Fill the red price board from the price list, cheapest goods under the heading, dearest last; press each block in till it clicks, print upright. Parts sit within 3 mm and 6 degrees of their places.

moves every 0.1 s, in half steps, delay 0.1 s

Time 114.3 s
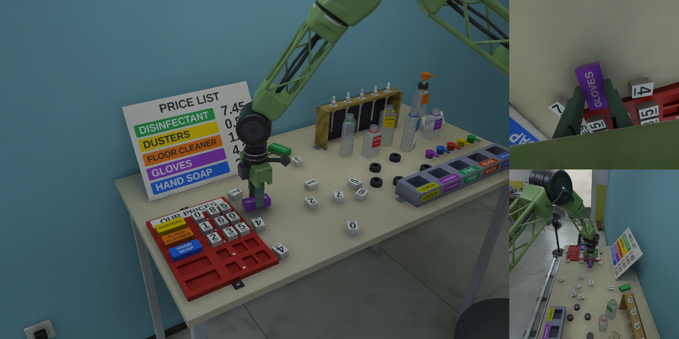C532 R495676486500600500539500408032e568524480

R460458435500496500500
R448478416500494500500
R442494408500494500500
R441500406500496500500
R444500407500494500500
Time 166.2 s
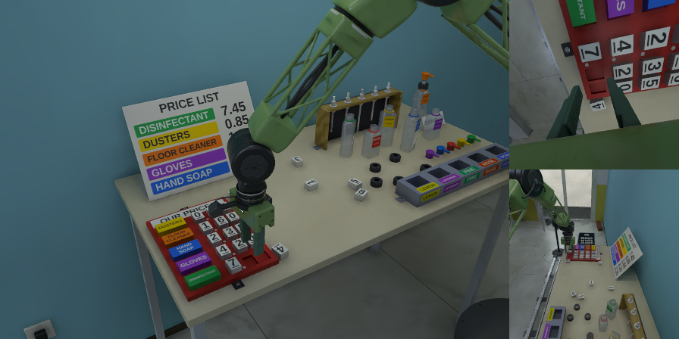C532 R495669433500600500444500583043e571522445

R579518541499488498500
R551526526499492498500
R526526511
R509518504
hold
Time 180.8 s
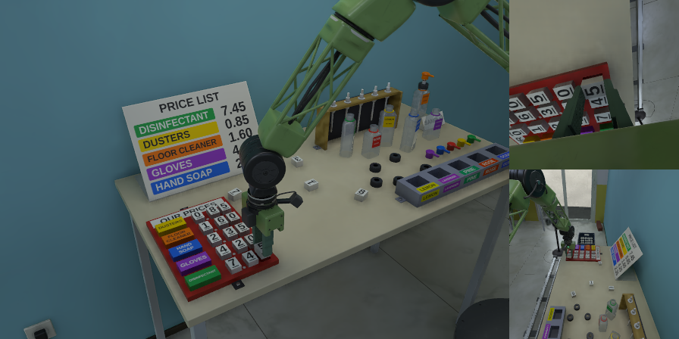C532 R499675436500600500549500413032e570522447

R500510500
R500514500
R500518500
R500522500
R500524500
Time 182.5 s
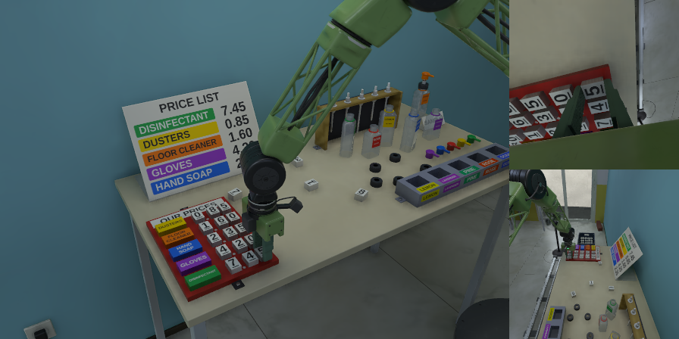C532 R499679436500600500549500413036e569524447

hold
hold
hold
R500486500
R500466500
R502438499
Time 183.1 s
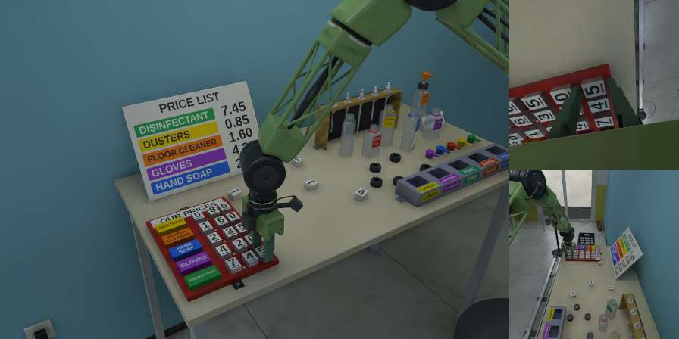C532 R499677436500600500549500413043e569523447

R500416500
R500400500
R500398500
R500412500
R500428500
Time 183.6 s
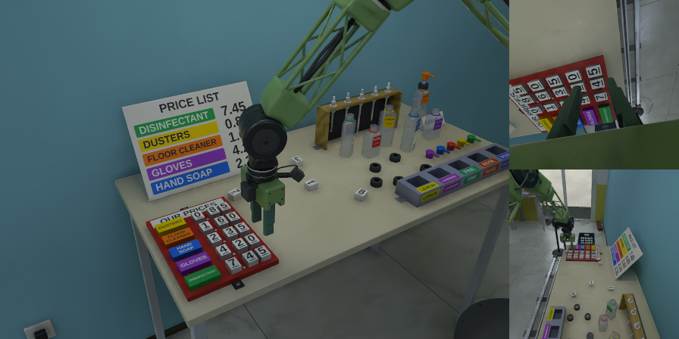C532 R499655436500600500549500413043e579510448

R498452501
R500470500
R500488500
hold
R500500500
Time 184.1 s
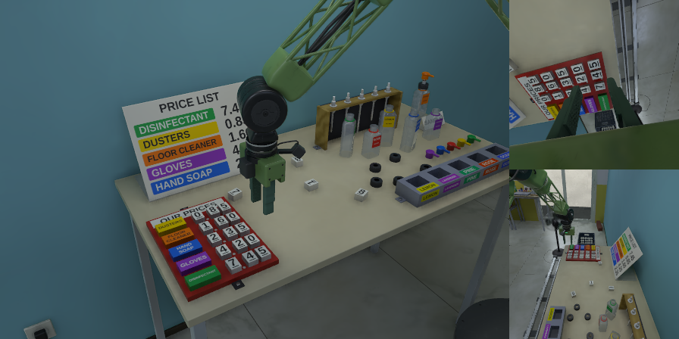C532 R499643436500600500549500413043e585504449

hold
hold
hold
hold
hold
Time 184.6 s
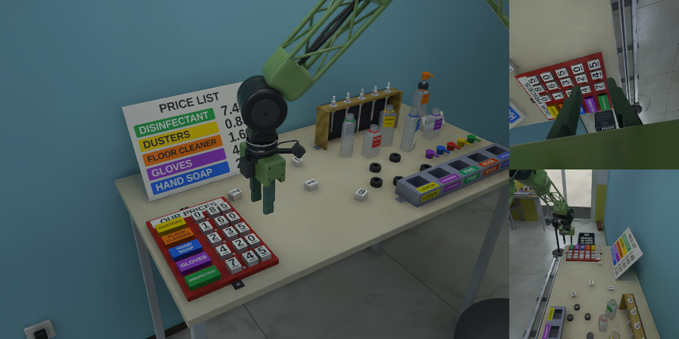C532 R499643436500600500549500413043e585504449

hold
hold
hold
hold
hold
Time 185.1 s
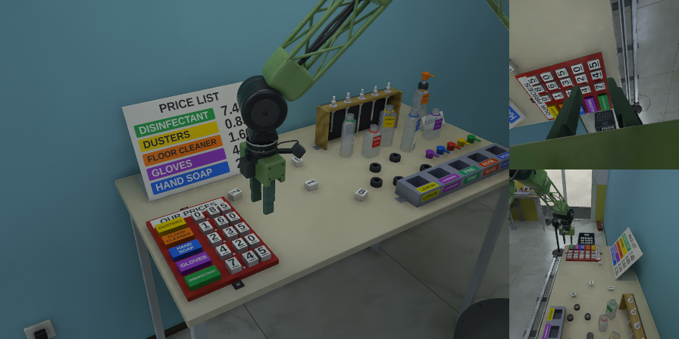C532 R499643436500600500549500413043e585504449

done
